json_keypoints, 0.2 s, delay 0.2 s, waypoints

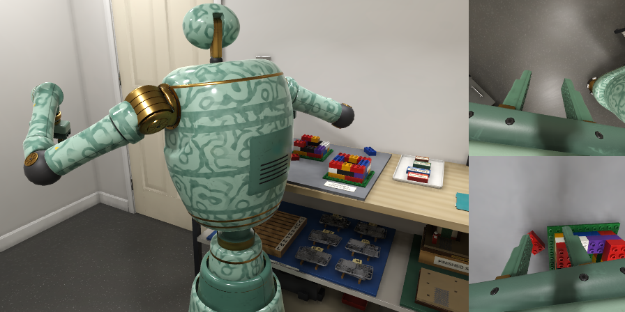R 204 -514 111, 0 -1 -100, 42 -91 1, 45. L 519 356 166, 26 0 -97, -65 -74 -17, 45. Base. Camera -722 719 571, 67 -66 -35, -70 -71 -1
{"right": {"points": [203.7, -512.8, 230.7, 190.3, -484.7, 110.3, 217.5, -544.1, 111.2]}, "left": {"points": [488.4, 356.5, 282.4, 498.2, 331.9, 160.9, 540.4, 380.7, 172.1]}, "base": [0.0, 0.0, 0.000]}

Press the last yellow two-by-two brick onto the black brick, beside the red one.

{"right": {"points": [280.7, -417.3, 224.6, 262.1, -391.5, 104.3, 299.8, -444.9, 104.8]}, "left": {"points": [488.3, 356.7, 282.3, 498.2, 332.1, 160.7, 540.4, 380.8, 171.9]}, "base": [-0.1, 0.0, 0.000]}
